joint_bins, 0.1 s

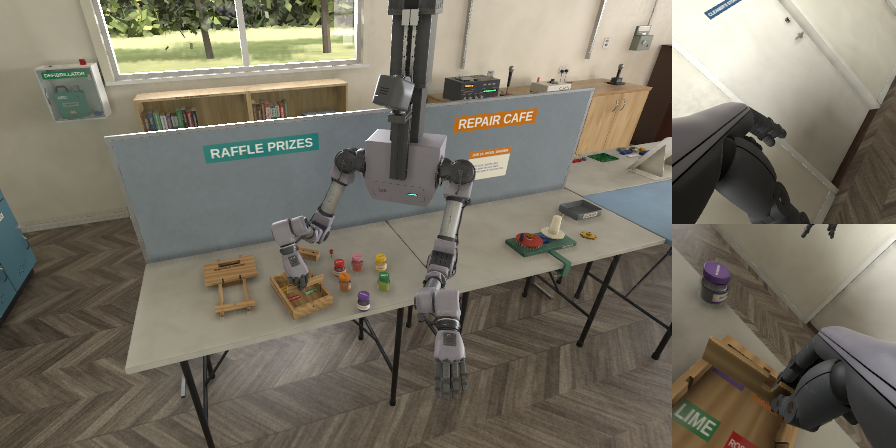R joints 11 20 121 46 -105 -30, 445 -270 862, -7 -8 -99, 59 80 -10, 0, tips 15 40 123, 21 55 126, 5 54 125, -12 43 56, -28 40 51. L joints 31 -2 78 -16 -48 8, 715 292 891, 41 16 -90, -90 -7 -42, 96, tips 15 12 123, 26 -105 124, 5 -106 125, -16 -106 122, -40 -102 103. Torso joints 395. Base. Camera 1439 294 1789, -80 -33 -50, -37 93 -2

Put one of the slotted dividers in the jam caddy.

128 128 128 128 128 128 0 128 128 128 128 128 128 128 128 128 128 128 128 128 128 128 128 128 128 128 128 128 255 128 128 128 128 128 128 128 128 128 128 128 128 128 128 128 128 128 128 127
